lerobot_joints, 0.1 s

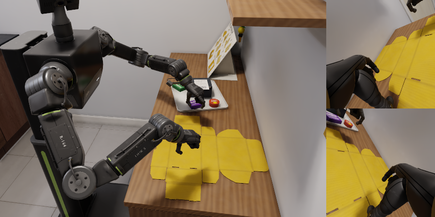R joints 28 38 -35 114 42 -66 10, 518 -127 124, 12 7 -99, 81 57 14, 39, tips 13 3 99, 13 72 97, 5 36 62, -8 34 56, -18 33 50. L joints 34 49 -43 110 50 -53 12, 537 164 122, 14 -10 -98, -82 55 -17, 38, tips 13 -4 99, 13 -72 97, 5 -36 62, -8 -33 56, -18 -32 50. Torso joints 754. Base. Camera 526 -858 801, -12 82 -56, 99 13 -2
{"right_j1.pos": 28.2, "right_j2.pos": 38.2, "right_j3.pos": -35.0, "right_j4.pos": 113.6, "right_j5.pos": 42.0, "right_j6.pos": -65.8, "right_j7.pos": 9.9, "right_grip.pos": 48, "right_thumb_x.pos": 13.0, "right_thumb_y.pos": 2.7, "right_thumb_z.pos": 99.5, "right_index_x.pos": 12.9, "right_index_y.pos": 72.4, "right_index_z.pos": 96.6, "right_middle_x.pos": 5.1, "right_middle_y.pos": 36.3, "right_middle_z.pos": 62.2, "right_ring_x.pos": -8.5, "right_ring_y.pos": 34.0, "right_ring_z.pos": 55.9, "right_little_x.pos": -18.2, "right_little_y.pos": 32.6, "right_little_z.pos": 50.0, "left_j1.pos": 34.3, "left_j2.pos": 48.5, "left_j3.pos": -43.2, "left_j4.pos": 109.5, "left_j5.pos": 49.6, "left_j6.pos": -53.4, "left_j7.pos": 11.7, "left_grip.pos": 47, "left_thumb_x.pos": 13.1, "left_thumb_y.pos": -3.7, "left_thumb_z.pos": 99.1, "left_index_x.pos": 12.8, "left_index_y.pos": -72.4, "left_index_z.pos": 96.6, "left_middle_x.pos": 5.1, "left_middle_y.pos": -36.4, "left_middle_z.pos": 62.5, "left_ring_x.pos": -8.4, "left_ring_y.pos": -33.3, "left_ring_z.pos": 56.0, "left_little_x.pos": -18.2, "left_little_y.pos": -32.4, "left_little_z.pos": 49.9, "t1.pos": 753.6, "forward.pos": 0.0, "left.pos": 0.0, "turn_left.pos": 0.0}

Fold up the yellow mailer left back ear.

{"right_j1.pos": 31.7, "right_j2.pos": 32.2, "right_j3.pos": -40.1, "right_j4.pos": 107.9, "right_j5.pos": 40.6, "right_j6.pos": -66.8, "right_j7.pos": 7.0, "right_grip.pos": 36, "right_thumb_x.pos": 13.0, "right_thumb_y.pos": 10.8, "right_thumb_z.pos": 90.5, "right_index_x.pos": 12.8, "right_index_y.pos": 68.5, "right_index_z.pos": 91.9, "right_middle_x.pos": 5.1, "right_middle_y.pos": 36.3, "right_middle_z.pos": 62.1, "right_ring_x.pos": -8.5, "right_ring_y.pos": 34.2, "right_ring_z.pos": 56.0, "right_little_x.pos": -17.9, "right_little_y.pos": 32.6, "right_little_z.pos": 50.2, "left_j1.pos": 37.0, "left_j2.pos": 44.4, "left_j3.pos": -45.4, "left_j4.pos": 98.9, "left_j5.pos": 54.2, "left_j6.pos": -48.8, "left_j7.pos": 1.8, "left_grip.pos": 37, "left_thumb_x.pos": 13.0, "left_thumb_y.pos": -9.9, "left_thumb_z.pos": 90.8, "left_index_x.pos": 12.8, "left_index_y.pos": -69.0, "left_index_z.pos": 91.9, "left_middle_x.pos": 5.1, "left_middle_y.pos": -36.2, "left_middle_z.pos": 62.0, "left_ring_x.pos": -8.4, "left_ring_y.pos": -33.3, "left_ring_z.pos": 55.9, "left_little_x.pos": -17.9, "left_little_y.pos": -32.5, "left_little_z.pos": 50.3, "t1.pos": 753.6, "forward.pos": 0.0, "left.pos": -0.2, "turn_left.pos": 0.0}
